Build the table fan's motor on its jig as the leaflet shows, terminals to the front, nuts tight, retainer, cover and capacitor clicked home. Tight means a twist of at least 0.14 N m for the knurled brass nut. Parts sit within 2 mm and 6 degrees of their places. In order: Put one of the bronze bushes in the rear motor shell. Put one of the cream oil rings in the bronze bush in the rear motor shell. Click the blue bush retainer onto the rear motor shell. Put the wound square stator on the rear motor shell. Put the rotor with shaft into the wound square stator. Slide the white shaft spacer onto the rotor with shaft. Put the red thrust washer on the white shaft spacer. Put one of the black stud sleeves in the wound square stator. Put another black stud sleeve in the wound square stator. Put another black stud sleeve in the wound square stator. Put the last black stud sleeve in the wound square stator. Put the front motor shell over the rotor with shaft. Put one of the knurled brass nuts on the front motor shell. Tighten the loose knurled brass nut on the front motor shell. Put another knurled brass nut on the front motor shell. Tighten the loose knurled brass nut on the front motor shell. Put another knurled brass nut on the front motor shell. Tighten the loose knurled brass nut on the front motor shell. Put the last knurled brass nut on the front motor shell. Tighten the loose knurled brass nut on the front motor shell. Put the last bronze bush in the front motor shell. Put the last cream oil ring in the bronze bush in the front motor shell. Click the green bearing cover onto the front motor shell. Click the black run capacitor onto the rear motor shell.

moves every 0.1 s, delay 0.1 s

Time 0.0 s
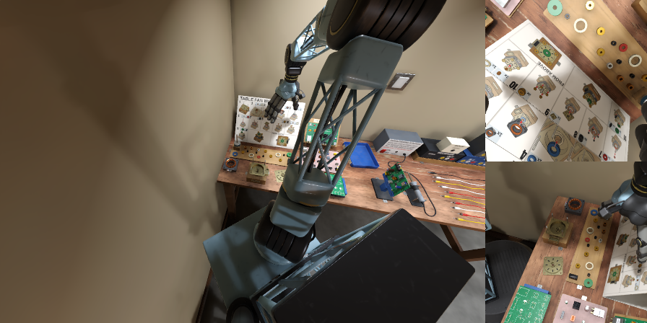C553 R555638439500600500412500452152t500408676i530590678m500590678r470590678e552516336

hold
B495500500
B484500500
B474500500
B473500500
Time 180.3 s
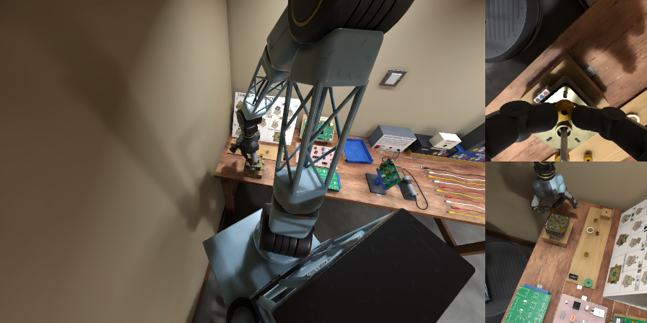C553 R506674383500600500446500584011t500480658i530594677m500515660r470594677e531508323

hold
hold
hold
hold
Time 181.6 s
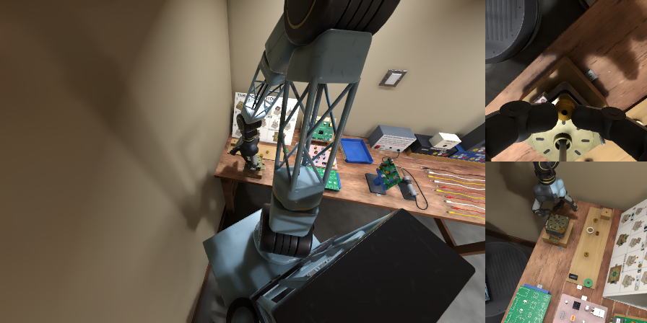C553 R505679383500600500446500584011t500480658i530594677m500515660r470594677e531510329

hold
R500500500e498500499
hold
hold
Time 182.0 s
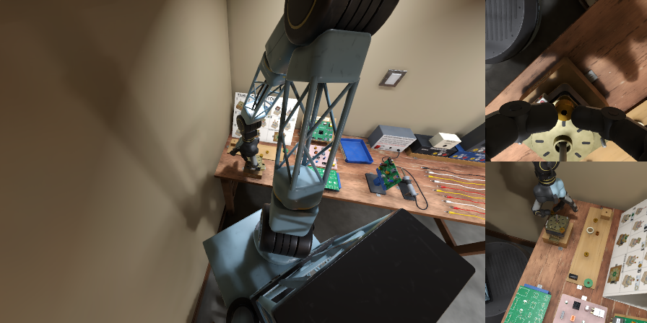C553 R505679383500600500446500584011t500480658i530594677m500515660r470594677e531511330

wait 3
Rt500503499m500497499
Rt500501500m500499500
Rt500499500m500501500
hold
Rt500498500m500502500
Rt500498500i500502499m500503500r500502499
Ri500516491m500504500r500516491
Ri500517491r500523487
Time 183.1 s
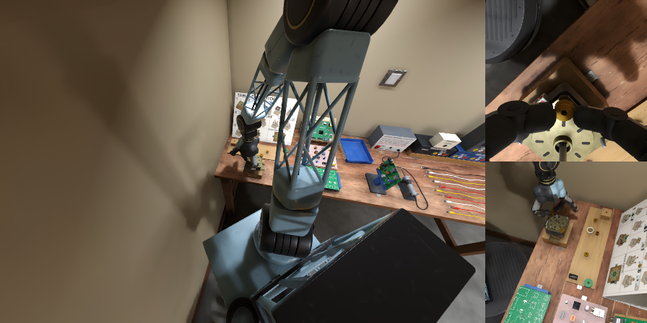C553 R505679383500600500446500584015t500478658i530595676m500517660r470595676e531511329

Ri500517490r500523485
Ri500516489r500515489
R497500497i500513490r500506495
R492500492i500509492r500507494
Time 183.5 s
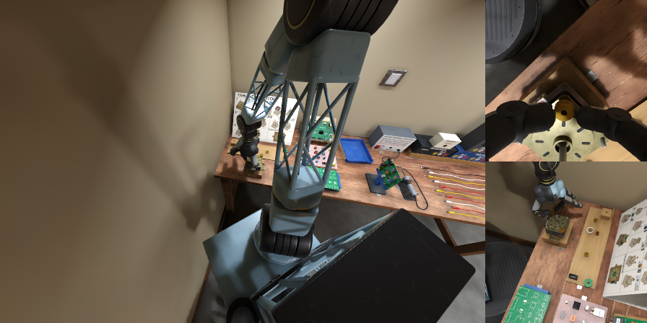C553 R505679383500600500446500584018t500478658i530618663m500520660r470618663e531511329

R492501491i500504496r500505496
R500503494i500503497r500504497
R509503499
R515502503
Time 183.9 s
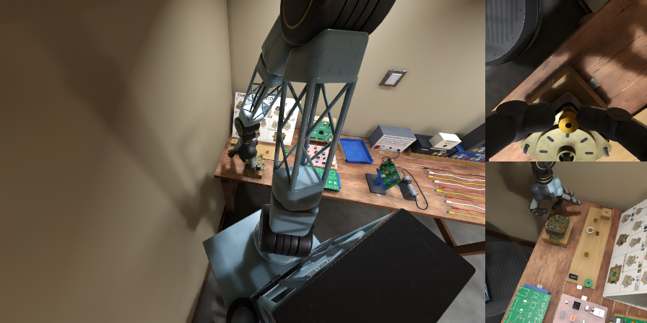C553 R504680380500600500446500584019t500478658i530620661m500520660r470624658e530510329

R518501505i500505496
R520501504m500496499
R515501505
R503500510i500501499m500493498
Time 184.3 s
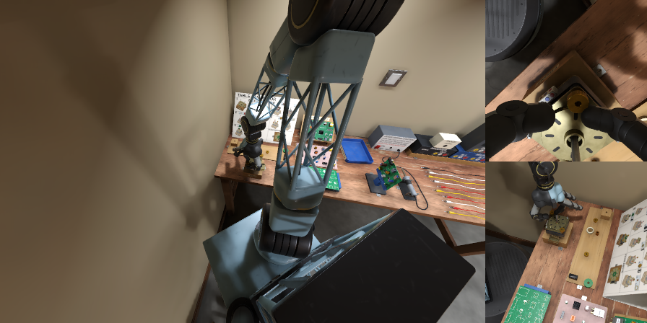C553 R511680382500600500446500584022t500478658i530624657m500523661r470624658e532511329

R492500513t500501500
R486500507m500499500
R485500500500500500500m500501500
R484499495
